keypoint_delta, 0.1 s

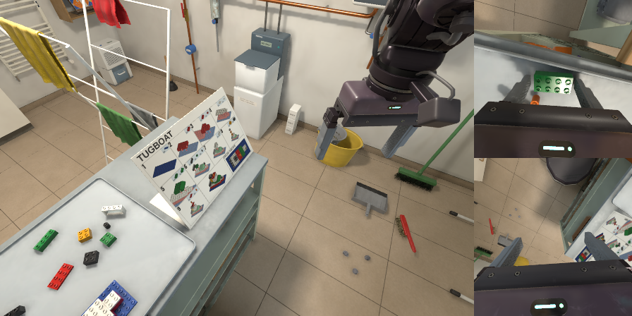R 205 278 264, 0 100 0, -100 0 -4, 110. L -560 677 -136, 0 100 0, -92 0 40, 77. Base. Camera 702, 0 75 66, 100 0 0

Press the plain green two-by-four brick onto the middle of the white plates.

R500500500500500500500500500 L500501500537499484463500516 B500500500
